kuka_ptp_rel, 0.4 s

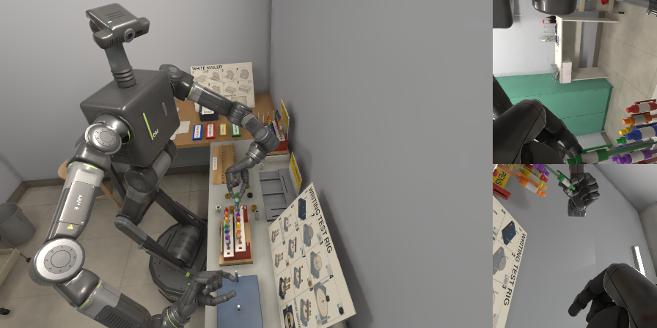R joints 39 72 -84 68 -136 -84 139, 459 -430 234, 97 21 16, -26 87 42, 9, tips 15 30 124, 16 64 125, 6 44 74, -10 41 66, -21 39 60. L joints 58 12 -61 82 108 -77 -126, 387 -129 243, 14 -74 -66, 98 21 -2, 1, tips 16 -35 124, 16 -58 125, 7 -45 63, -10 -42 56, -22 -42 51. Torso joints 385. Base. Camera 599 -689 928, -21 71 -67, 97 25 -4

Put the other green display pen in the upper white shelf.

R: PTP_REL {A1 0.00, A2 0.05, A3 0.00, A4 0.13, A5 0.00, A6 0.06, A7 -0.06}
R: GRIP(9.6)
L: PTP_REL {A1 -0.63, A2 -0.19, A3 -0.08, A4 -1.15, A5 0.15, A6 -0.58, A7 -1.47}
L: GRIP(0.3)
